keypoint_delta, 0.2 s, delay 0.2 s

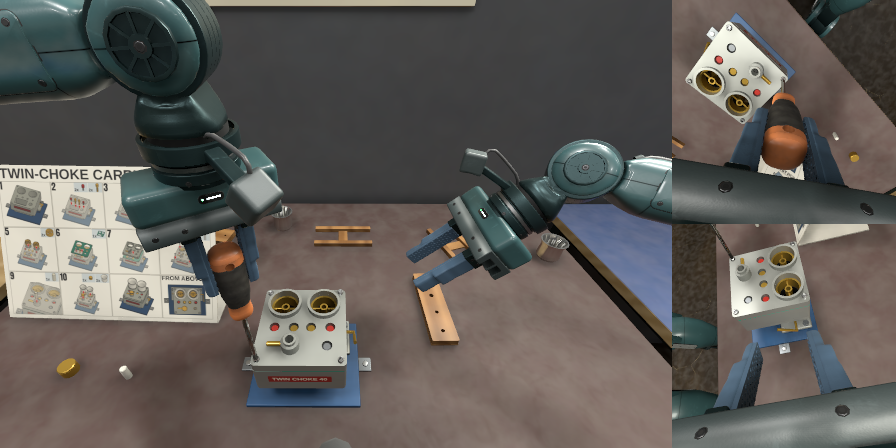R 117 301 299, -72 70 1, 0 -1 100, 43. L -108 229 218, -1 100 0, -86 -1 -51, 31. Base. Head 0 37. Camera 520, 0 60 80, 100 0 0

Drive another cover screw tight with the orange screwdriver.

R500500500 L498504502525500534474500466 B500500500
